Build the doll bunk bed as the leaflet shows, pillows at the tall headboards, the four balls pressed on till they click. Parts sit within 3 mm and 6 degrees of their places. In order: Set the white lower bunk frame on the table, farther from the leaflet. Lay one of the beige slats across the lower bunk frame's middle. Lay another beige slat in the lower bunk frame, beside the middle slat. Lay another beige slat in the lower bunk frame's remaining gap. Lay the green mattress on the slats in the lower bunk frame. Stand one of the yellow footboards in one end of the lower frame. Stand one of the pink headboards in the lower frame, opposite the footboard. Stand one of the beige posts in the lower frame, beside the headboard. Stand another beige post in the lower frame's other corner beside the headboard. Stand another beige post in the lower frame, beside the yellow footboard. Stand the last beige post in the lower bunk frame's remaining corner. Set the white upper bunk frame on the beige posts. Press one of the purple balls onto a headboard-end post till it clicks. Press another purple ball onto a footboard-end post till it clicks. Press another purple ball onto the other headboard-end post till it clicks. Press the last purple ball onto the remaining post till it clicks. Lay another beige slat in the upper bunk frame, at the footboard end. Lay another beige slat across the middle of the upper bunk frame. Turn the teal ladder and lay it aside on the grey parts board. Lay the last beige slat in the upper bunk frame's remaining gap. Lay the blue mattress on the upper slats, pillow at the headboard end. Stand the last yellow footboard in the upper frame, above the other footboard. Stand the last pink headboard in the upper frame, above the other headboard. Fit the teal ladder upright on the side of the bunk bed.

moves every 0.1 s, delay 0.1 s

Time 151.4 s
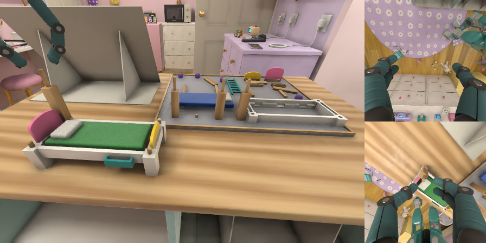C536 R438517327500600503578498562031t500475646i512524647m488524646e513455324 L398490192500600500600500493113t500566645i512436647m488436647e417439121 E454535

R564499510
R564501510499499499500
R564501509e562492512
R563501509499499499500e562492506
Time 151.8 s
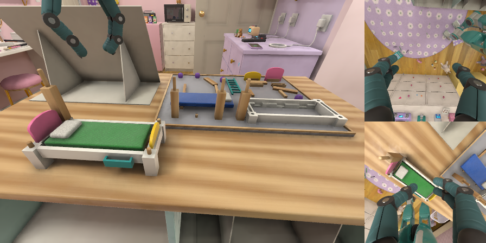C536 R461515331500600503578498563031t500475646i512524647m488524646e539452334 L398489192500600500600500493113t500566645i512436647m488436647e417438121 E454535

R563502510e562494501
R563501510499499500500e563494495
R563501509e562493490
R563500510499499499500
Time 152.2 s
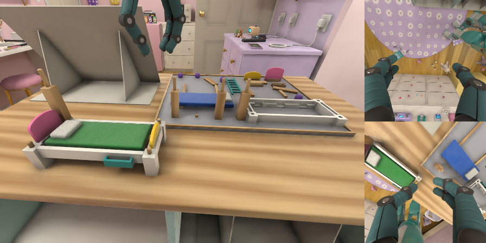C536 R489515335500600503577498564031t500475646i512524647m488524646e566448335 L398489192500600500600500493113t500566645i512436647m488436647e417439121 E454535

R563502510499499499500
R562502510499499500500
R561506509
R556516509500499499500
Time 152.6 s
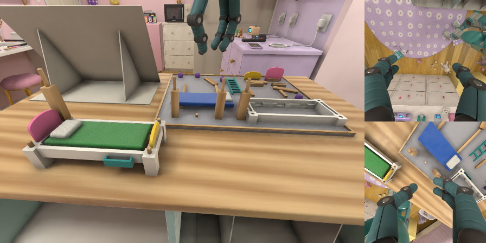C536 R520515340500600501576499565031t500475646i512524647m488524646e592445326 L398489192500600500600500493113t500566645i512436647m488436647e417438121 E454535

R548526508500499499500
R530530505
R512526502
R503516501
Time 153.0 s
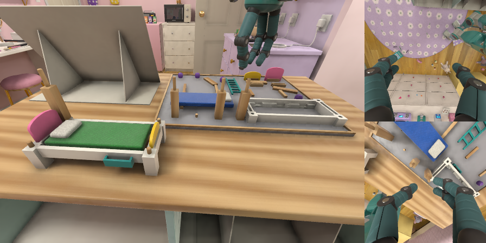C536 R540525342501600501575499566031t500475646i512524647m488524646e606443317 L398489192500600500600500493113t500566645i512436647m488436647e417438121 E454535

R500505500500500500500
R500500500
hold
R500502500
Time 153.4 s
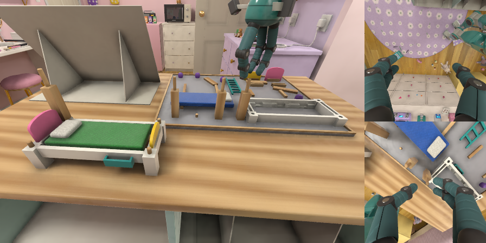C536 R541529342501600501575499567031t500475646i512524647m488524646e606443317 L398489192500600500600500493113t500566645i512436647m488436647e417438121 E454535

R500510500
R500520500
R500529500
R500533500
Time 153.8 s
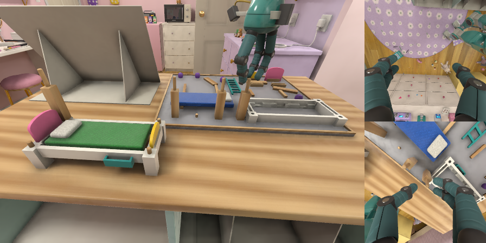C536 R541533342501600501575499567031t500475646i512524647m488524646e605445318 L398489192500600500600500493113t500566645i512436647m488436647e417438121 E454535

R500530500
R499524500
R500513500
hold
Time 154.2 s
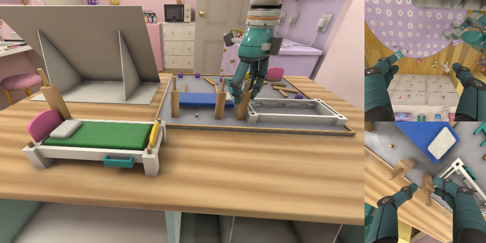C536 R541546342501600501575499567031t500475646i512524647m488524646e601449322 L398489192500600500600500493113t500566645i512436647m488436647e417438121 E454535

R500500500
hold
Rt500505500i500495500m500496500
Rt500506500i500494500m500495500
Rt500506500
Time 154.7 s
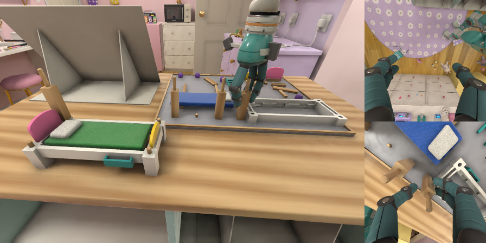C536 R541547342501600501575499567030t500476646i512523647m488523646e601449322 L398489192500600500600500493113t500566645i512436647m488436647e417438121 E454535

Rt500506500i500494500m500495500
Rt500506500i500494500m500495500
Rt500504500i500494500m500495500
Rt500504498i500497499m500498499
